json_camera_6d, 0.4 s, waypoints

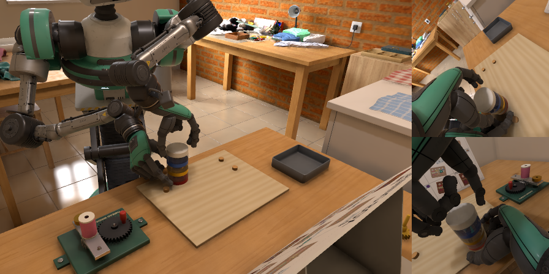R -86 89 782, 76 61 21, -13 46 -88, 47, tips 15 5 124, 15 89 125, 6 44 74, -10 40 66, -22 39 60. L -68 23 746, -4 88 48, -76 28 -58, 70, tips 15 -5 124, 24 -89 125, 6 -89 125, -10 -40 66, -21 -39 60. Base. Camera 478, 4 -88 -47
{"right": {"position": [-0.086, 0.089, 0.782], "rotation": [0.635, -0.644, -0.426, -0.126, 0.458, -0.880], "gripper": 0.047, "thumb": [0.015, 0.005, 0.124], "index": [0.015, 0.089, 0.125], "middle": [0.006, 0.044, 0.074], "ring": [-0.010, 0.040, 0.066], "little": [-0.022, 0.039, 0.060]}, "left": {"position": [-0.068, 0.023, 0.746], "rotation": [0.646, 0.389, -0.657, -0.762, 0.282, -0.582], "gripper": 0.070, "thumb": [0.015, -0.005, 0.124], "index": [0.024, -0.089, 0.125], "middle": [0.006, -0.089, 0.125], "ring": [-0.010, -0.040, 0.066], "little": [-0.021, -0.039, 0.060]}, "base": [0.000, 0.000, 0.000]}

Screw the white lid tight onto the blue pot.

{"right": {"position": [-0.078, 0.093, 0.782], "rotation": [0.635, -0.644, -0.426, -0.125, 0.458, -0.880], "gripper": 0.042, "thumb": [0.015, 0.007, 0.124], "index": [0.015, 0.087, 0.125], "middle": [0.007, 0.044, 0.074], "ring": [-0.010, 0.041, 0.066], "little": [-0.021, 0.039, 0.060]}, "left": {"position": [-0.069, 0.024, 0.744], "rotation": [0.642, 0.391, -0.659, -0.765, 0.280, -0.580], "gripper": 0.054, "thumb": [0.016, -0.018, 0.124], "index": [0.023, -0.081, 0.125], "middle": [0.006, -0.083, 0.124], "ring": [-0.010, -0.040, 0.064], "little": [-0.021, -0.039, 0.058]}, "base": [0.000, 0.000, 0.000]}
